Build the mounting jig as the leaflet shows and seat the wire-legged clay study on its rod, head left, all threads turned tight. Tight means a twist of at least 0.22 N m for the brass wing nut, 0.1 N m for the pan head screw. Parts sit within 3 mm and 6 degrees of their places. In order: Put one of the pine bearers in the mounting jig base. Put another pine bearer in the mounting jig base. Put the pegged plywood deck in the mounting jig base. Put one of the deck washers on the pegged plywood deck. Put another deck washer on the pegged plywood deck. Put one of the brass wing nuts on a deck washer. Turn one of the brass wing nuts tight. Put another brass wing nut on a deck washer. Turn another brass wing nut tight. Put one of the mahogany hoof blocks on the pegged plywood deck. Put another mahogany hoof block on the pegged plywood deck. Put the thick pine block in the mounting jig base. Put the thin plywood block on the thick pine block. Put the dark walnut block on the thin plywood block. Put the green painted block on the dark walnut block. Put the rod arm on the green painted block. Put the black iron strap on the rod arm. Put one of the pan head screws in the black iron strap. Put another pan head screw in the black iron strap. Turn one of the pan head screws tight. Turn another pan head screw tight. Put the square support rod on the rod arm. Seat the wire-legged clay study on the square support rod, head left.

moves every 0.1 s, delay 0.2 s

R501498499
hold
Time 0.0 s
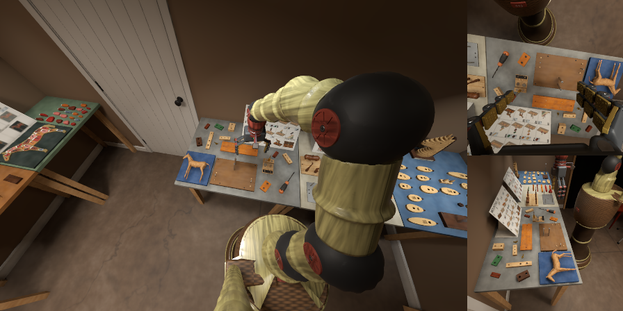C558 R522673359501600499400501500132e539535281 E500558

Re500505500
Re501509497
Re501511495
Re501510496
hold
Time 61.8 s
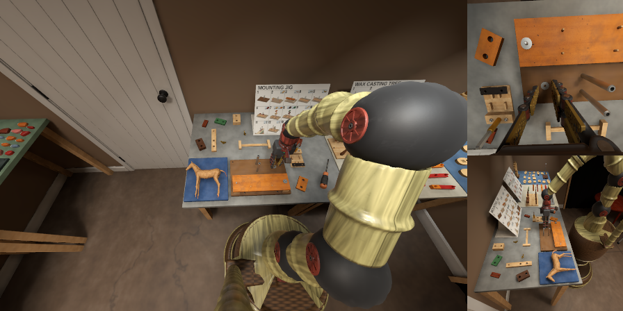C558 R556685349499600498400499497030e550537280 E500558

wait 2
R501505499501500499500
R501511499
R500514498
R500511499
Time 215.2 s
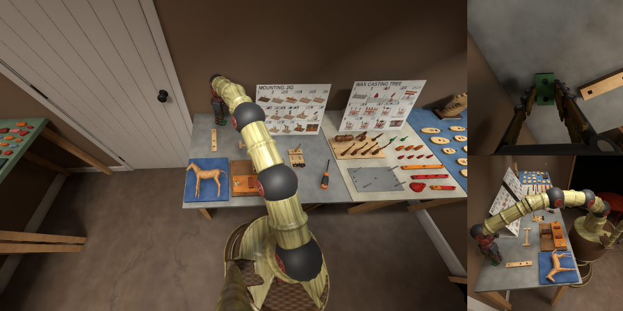C559 R478696437500600499466499406039e512595341 E500558

hold
hold
hold
hold
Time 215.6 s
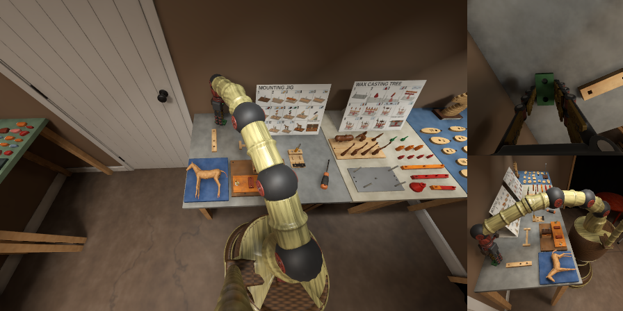C559 R478696436500600499466499406039e512595341 E500558

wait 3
R501498498
hold
hold
R502489497
R505480493501502500500
R512471481501507500500
R520470467500512500500
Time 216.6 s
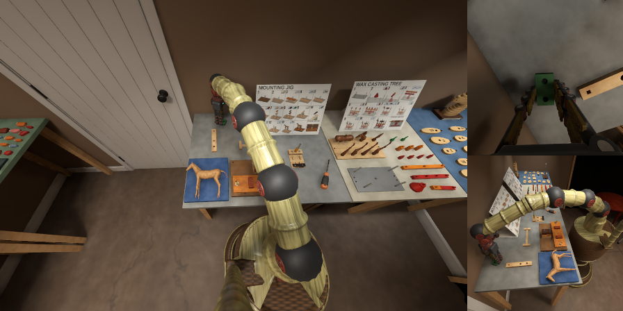C559 R478692435500600500466500406039e513591339 E500558

R526472457499515500500
R529477453499517500500
R530482452498518500500
R531483452498519500500
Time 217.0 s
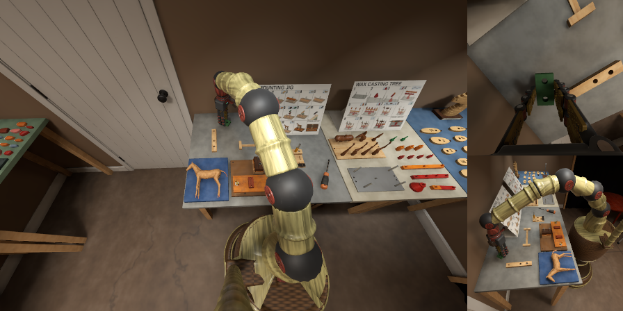C559 R489681418500600501445501417039e519570327 E500558

R531484452498519499500
R531483451499519499500
R531483450499518500500
R531483451499518500500
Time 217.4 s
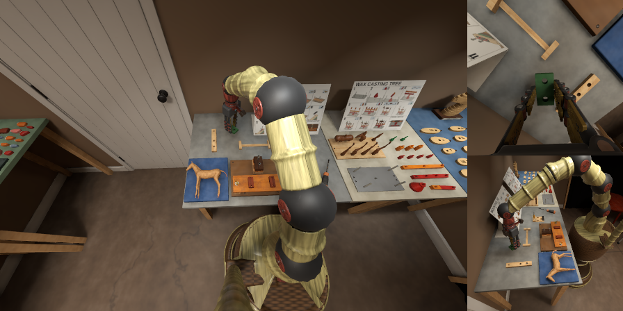C559 R499676401500600501427501432039e527554312 E500558

R531483451498519500500
R530483452498519499500
R530483452498518499500
R531483451498518500500
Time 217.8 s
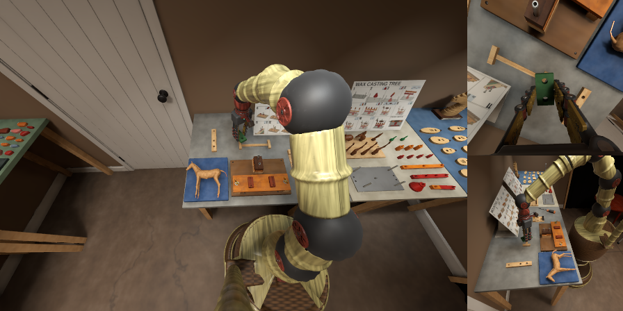C559 R513669378500600501410500457039e534542295 E500558

R531483451499519500500
R531484451499519500500
R530489452498518499500
R528495457498516499500
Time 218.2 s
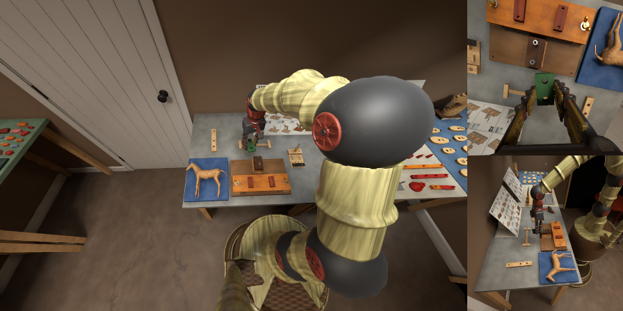C558 R525663359499600501402499482039e541534275 E500558

R520503470499512499500
R511508484499507500500
R505508494
R503504498
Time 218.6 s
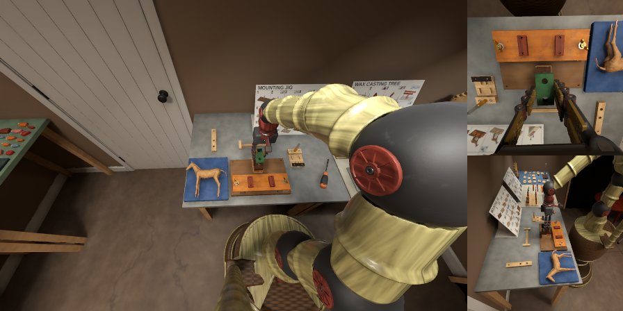C558 R531664349500600500400500496039e543532266 E500558

hold
hold
R501498498
hold
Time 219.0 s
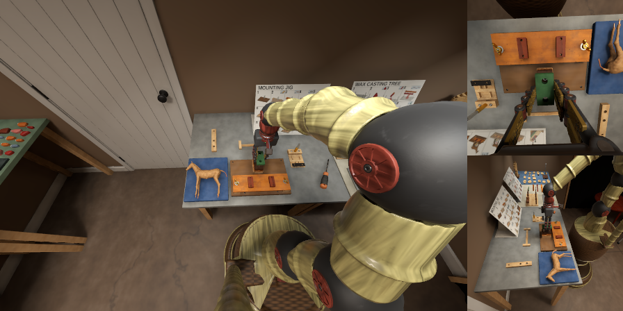C558 R532665348500600499400500496039e544532266 E500558

hold
hold
hold
R501499500
